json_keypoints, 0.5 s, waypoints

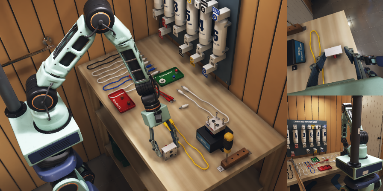R 388 -253 897, 0 -49 -87, -100 0 0, 74. Base. Camera -32 -977 2037, 31 64 -70, 86 -50 -9
{"arm": {"points": [388.8, -194.5, 1001.8, 435.1, -253.0, 896.8, 341.5, -252.8, 897.1]}, "base": [0.0, 0.0, 0.000]}

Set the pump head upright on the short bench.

{"arm": {"points": [391.3, -166.0, 981.1, 437.9, -251.6, 896.8, 344.3, -251.4, 896.9]}, "base": [0.0, -0.2, 0.000]}
